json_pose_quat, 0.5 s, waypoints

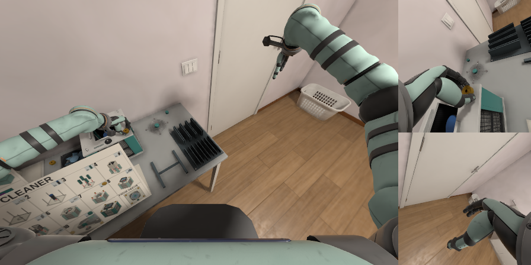R 620 -321 408, -4 0 -100, 84 -54 -3, 69, tips 12 -2 104, 18 80 105, 3 80 105. L 479 348 191, -1 1 -100, -97 26 1, 17, tips 15 -25 104, 17 -55 105, 4 -55 104. Base. Head 0 52. Camera 77 1 705, 61 0 -79, 0 -100 0
{"right": {"position": [0.620, -0.321, 0.408], "rotation": [0.010, -0.878, -0.478, 0.016], "gripper": 0.069, "thumb": [0.012, -0.002, 0.104], "index": [0.018, 0.080, 0.105], "middle": [0.003, 0.080, 0.105]}, "left": {"position": [0.479, 0.348, 0.191], "rotation": [0.001, 0.608, -0.794, -0.005], "gripper": 0.017, "thumb": [0.015, -0.025, 0.104], "index": [0.017, -0.055, 0.105], "middle": [0.004, -0.055, 0.104]}, "base": [0.000, 0.000, 0.000], "head": [-0.001, 0.899]}

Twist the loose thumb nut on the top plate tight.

{"right": {"position": [0.620, -0.321, 0.407]}, "left": {"position": [0.480, 0.348, 0.193], "rotation": [0.002, 0.145, -0.989, 0.000], "gripper": 0.002, "thumb": [0.015, -0.044, 0.097], "index": [0.017, -0.043, 0.101], "middle": [0.004, -0.049, 0.103]}, "base": [0.001, -0.001, 0.000], "head": [-0.001, 0.897]}
